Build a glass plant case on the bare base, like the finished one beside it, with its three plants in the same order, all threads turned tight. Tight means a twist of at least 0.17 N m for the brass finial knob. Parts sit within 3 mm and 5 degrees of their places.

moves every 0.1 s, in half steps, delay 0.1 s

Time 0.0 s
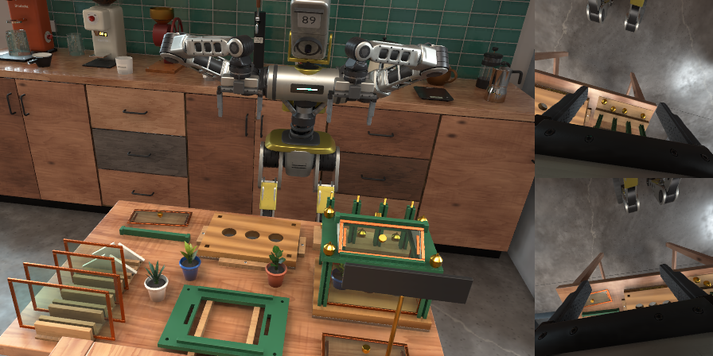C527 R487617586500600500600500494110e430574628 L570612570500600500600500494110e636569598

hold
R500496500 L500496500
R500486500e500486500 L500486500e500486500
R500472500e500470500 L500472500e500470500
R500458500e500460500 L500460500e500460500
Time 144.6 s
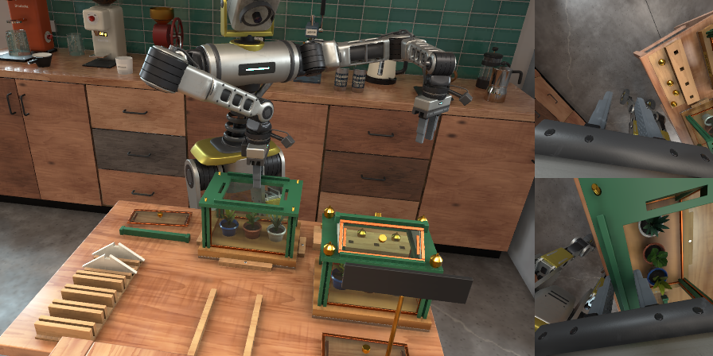C527 R503645526502600501486501401032e451557486 L622615547500600500422500437037e615563619

R500500500
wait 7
R500500500500500500517
hold
hold
hold
R500496500
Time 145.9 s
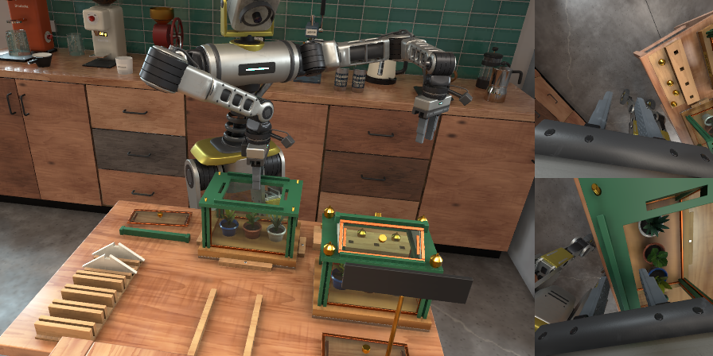C527 R503645526502600501486501401049e451557486 L622615547500600500422500437037e615563619

R500482500
R502462499
R506440500
R517426501
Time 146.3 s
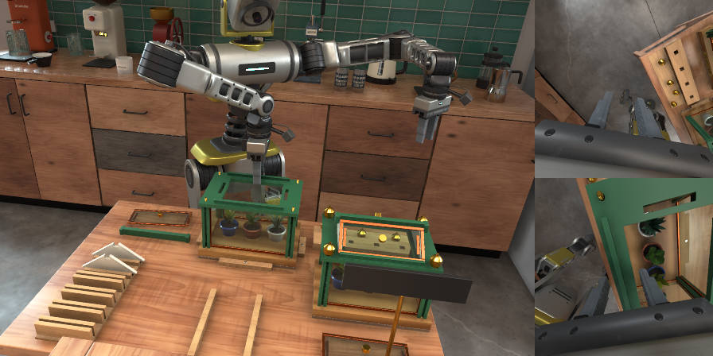C527 R504637526503600501486501401049e449553487 L622615547500600500422500437037e615563619

R545436502
R573456503
R594480502499500503500e582492519
R602498504e592502522
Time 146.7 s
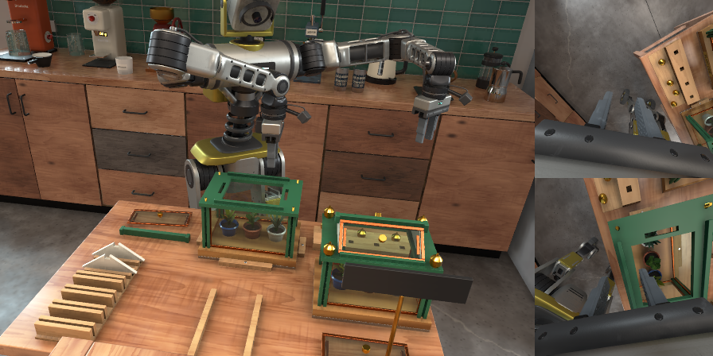C527 R518627526502600500487500401049e459548490 L622615547500600500422500437037e615563619

R605506505e590514525
R602510504500500500500e585522527
R600520502e582530530
R593534501500500500500e578538533
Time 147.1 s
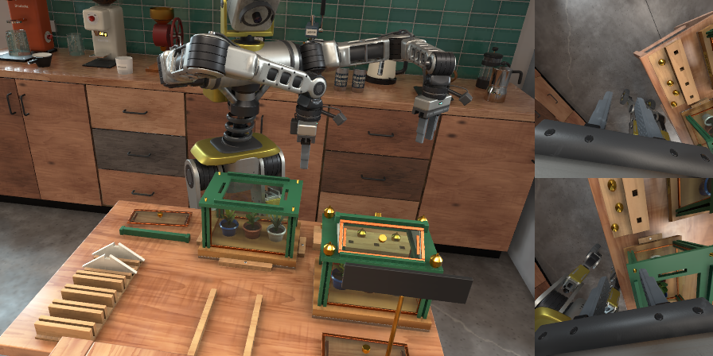C527 R540629527501600500487500401049e478553496 L622615547500600500422500437037e615563619

R576554500
R559570499
R538582500
R519588500498500501500
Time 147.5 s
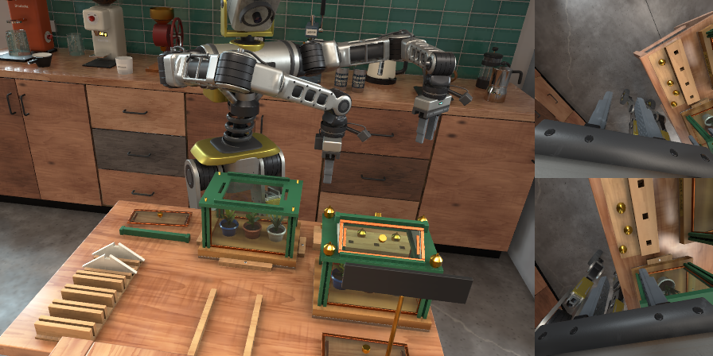C527 R553643527500600501486501401049e490564502 L622615547500600500422500437037e615563619

R506592498
R502588499
R500582500
R500572500
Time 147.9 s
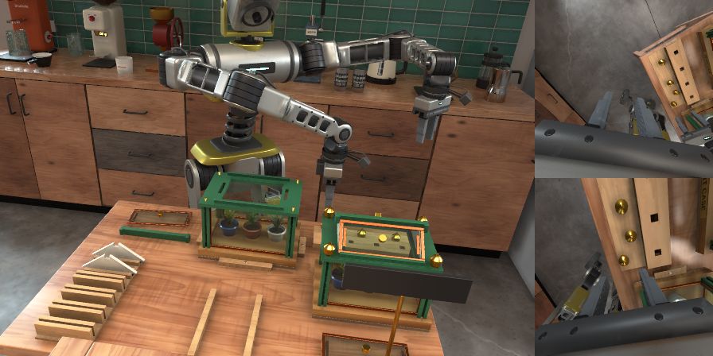C527 R554664527499600500486500401049e494575504 L622615547500600500422500437037e615563619

R499552498
R500532500
R500514500
R500504500
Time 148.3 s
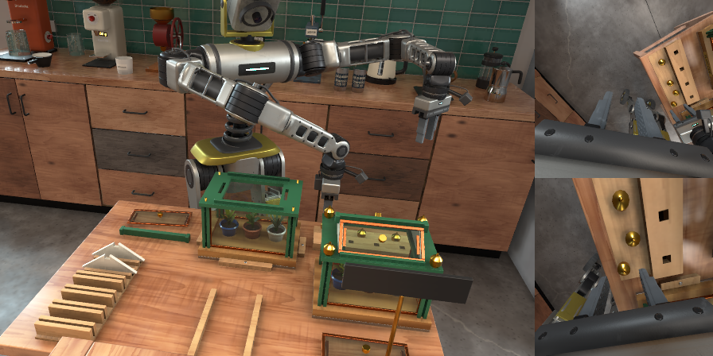C527 R554670527500600500487500401049e495580505 L622615547500600500422500437037e615563619

hold
hold
R500510500500500500490
R500522500e496520501
R500534500501498497500e494538500
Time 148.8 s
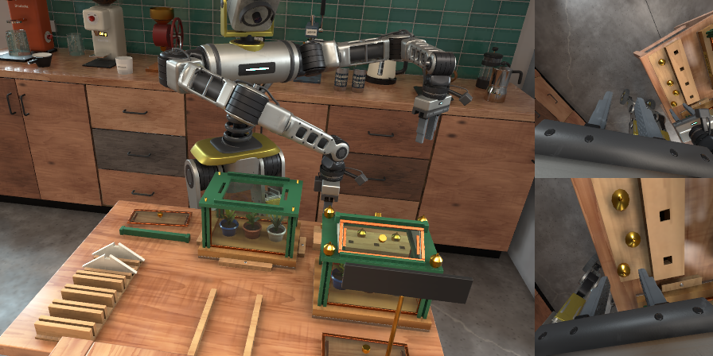C527 R554672527500600500487500401039e495583505 L622615547500600500422500437037e615563619

R500538500e494538502
R500532500500500500500e497530505
R500520500e499522504
R500510500e498512501
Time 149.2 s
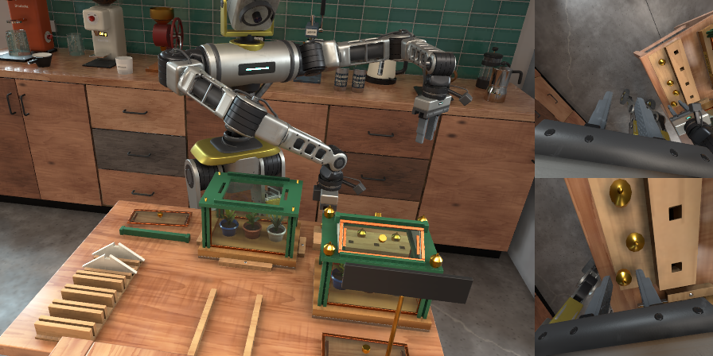C527 R554679527500600500487500401039e494589506 L622616548500600500422500437037e615563619

hold
hold
hold
R500500500500500500462
hold
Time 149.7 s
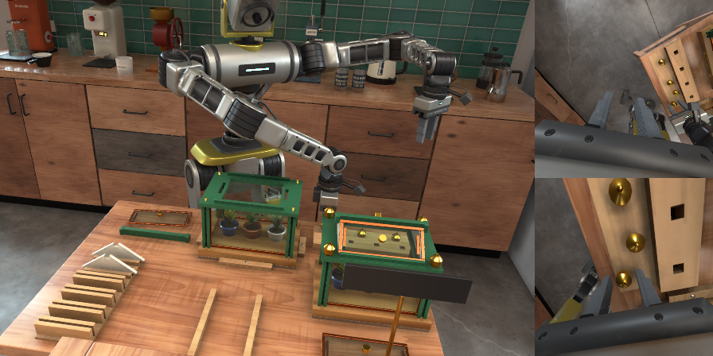C527 R554679527500600500487500401039e494590506 L622615547500600500422500437037e615563619

hold
hold
R500498500
R500480500
R500458500
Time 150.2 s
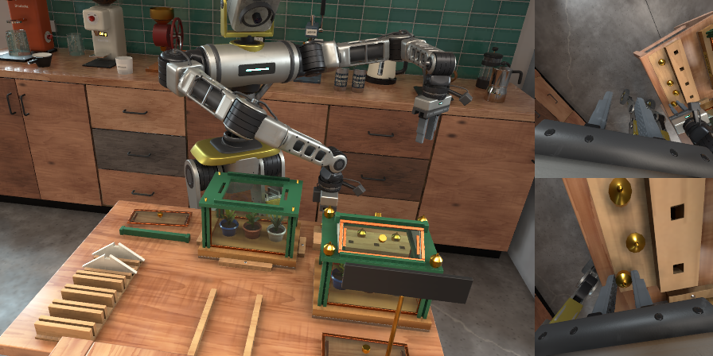C527 R554679527500600500487500401024e494589506 L622615547500600500422500437037e615563619

R500434500
R501418502
R500410500
R497408499
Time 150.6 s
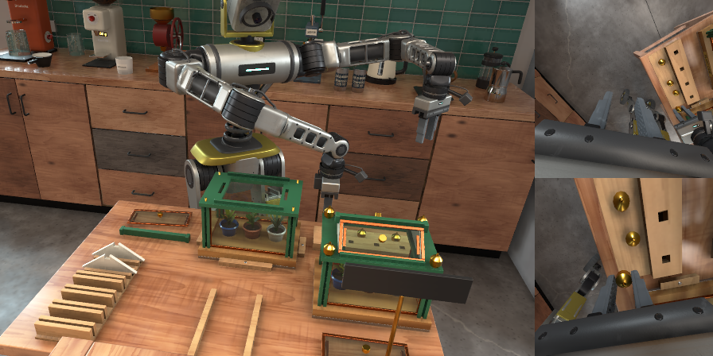C527 R554664527501600500487500401024e492579502 L622615547500600500422500437037e615563619

R489408491
R480410484500502500500
R465418472500504500500
R449428460501506502500
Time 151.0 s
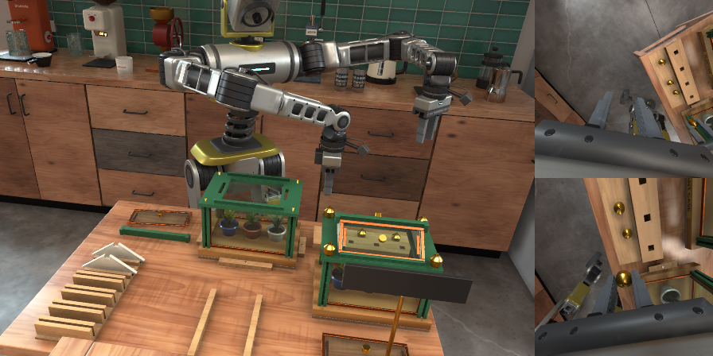C527 R550642524501600500486500401024e485567497 L622615548500600500422500437037e615563619

R434446448501508502500
R423462439501508502500
R417474435500510500500
R415480434500510500500
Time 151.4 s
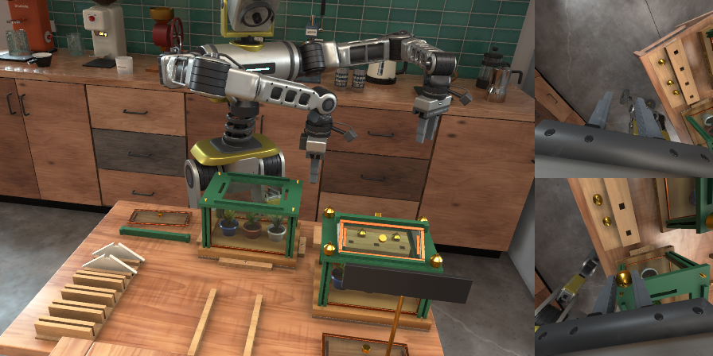C527 R536633513500600500480500402024e467560489 L622615547500600500422500437037e615563619

R414484432501510502500
R416484433501508502500e406488485
R425484439499508503500e415486492
R436486448498508501500e430492498
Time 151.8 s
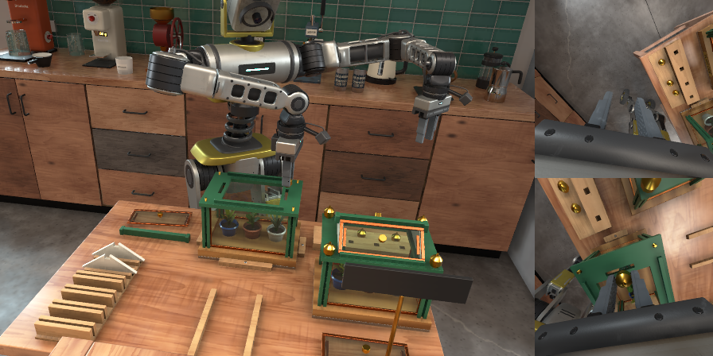C527 R516629497500600500473500404024e446558485 L622615547500600500422500437037e615563619

R454492463e448498501
R469494477500502500500
R486498490501502502500
R497498497
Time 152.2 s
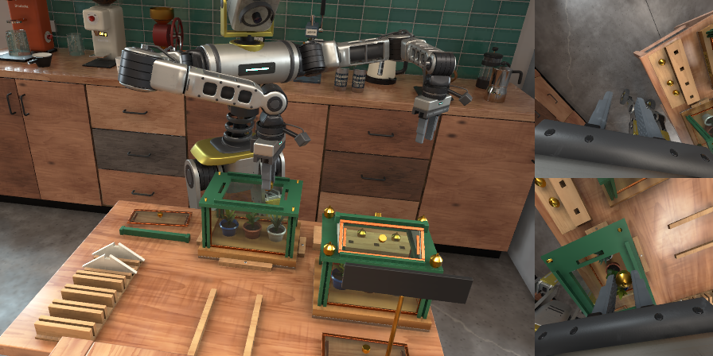C527 R509628492500600500470500404024e438558486 L622615547500600500422500437037e615563619

hold
hold
B500500499
B500500491
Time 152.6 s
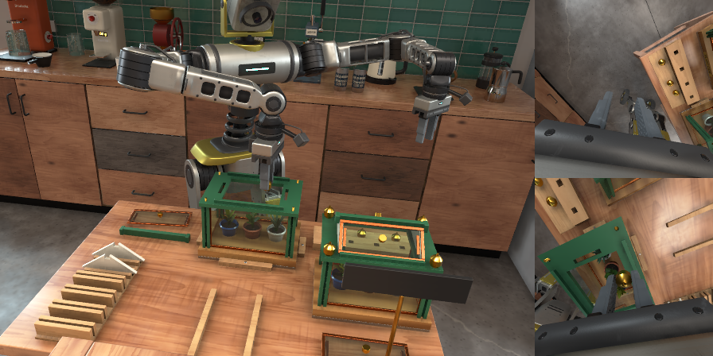C527 R508628492500600500470500405024e438558486 L622615547500600500422500437037e615563619

B499500475
R497500499 L499500498 B498500458
B497500445
L497500497 B497500436
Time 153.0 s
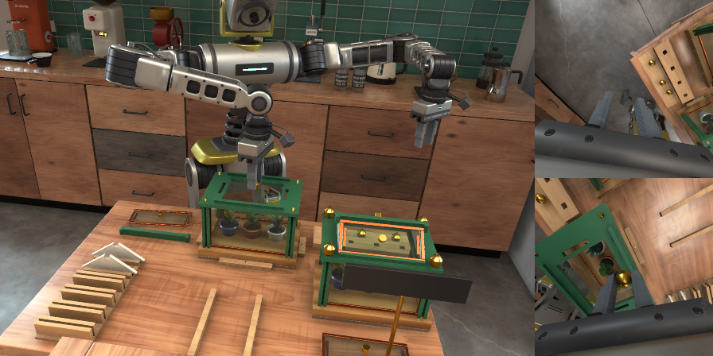C527 R496628490500600500459500409024e426558493 L615615533500600500416500446037e616563605

B496500433
B497500437
B497500445
B498500458
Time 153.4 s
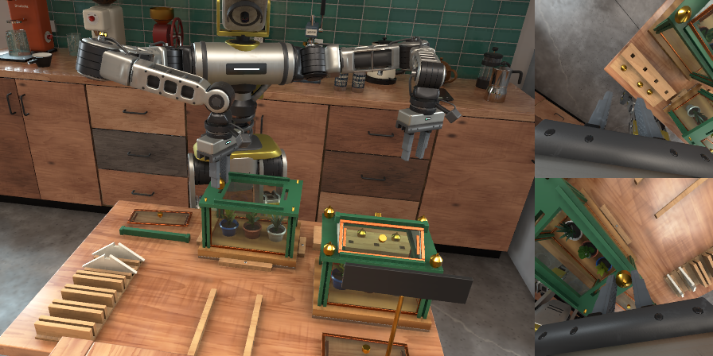C527 R476628492500600500443500418024e407558507 L600615511500600500407500463037e615563581

L503500501 B499500474
hold
R502500499 L503500503
hold
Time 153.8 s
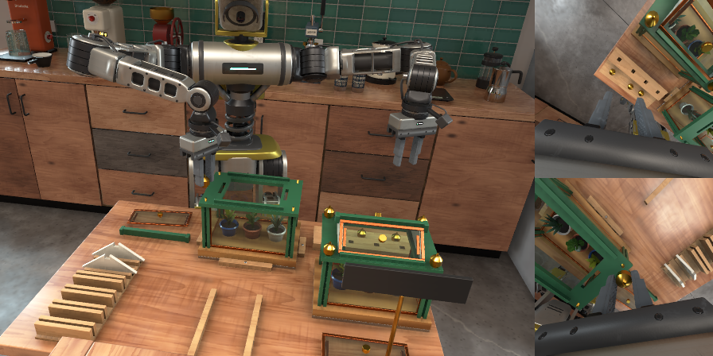C527 R471628492500600500439500421024e403558511 L596616506500600500405500467037e614563576

hold
R500500500
hold
hold
R499514503
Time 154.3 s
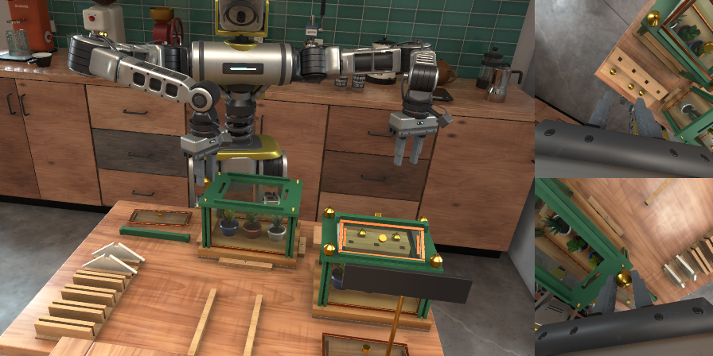C527 R471628492500600500439500421024e403558511 L597615506500600500405500467037e614563576

R499526503
R498530501
R500524500
R500514500
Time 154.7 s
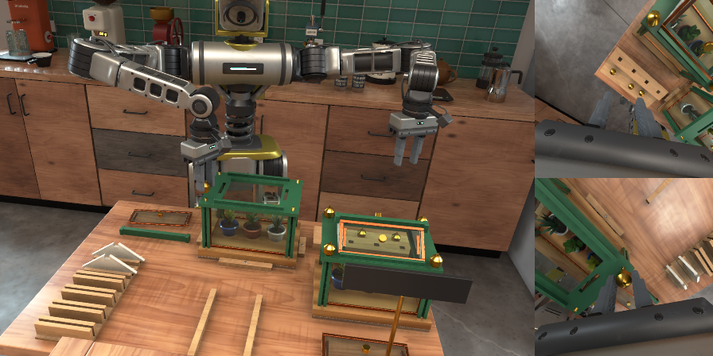C527 R471633493500600500439500421024e403560510 L596615506500600500405500467037e614563576

hold
hold
hold
R500502500
R500506500499502498500
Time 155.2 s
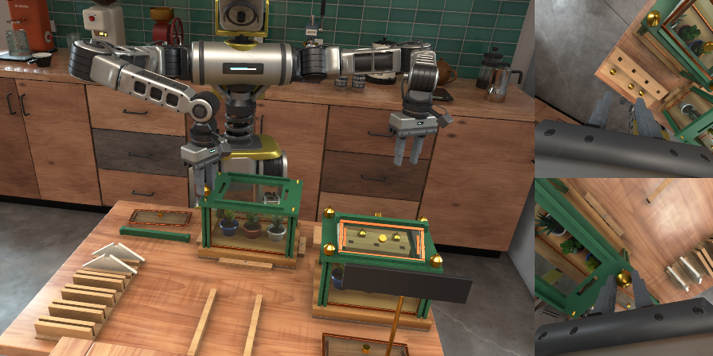C527 R471634493500600500439500421024e403561510 L596615506500600500405500467037e614563576

R500510500
R500510500
R500510500
R500510500
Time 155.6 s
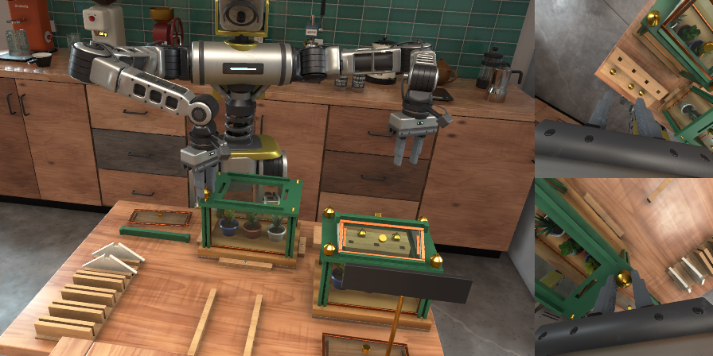C527 R471636493501600500439500421024e403562510 L596615506500600500405500467037e614563576

R500508500
R500506500
hold
hold
R500500500
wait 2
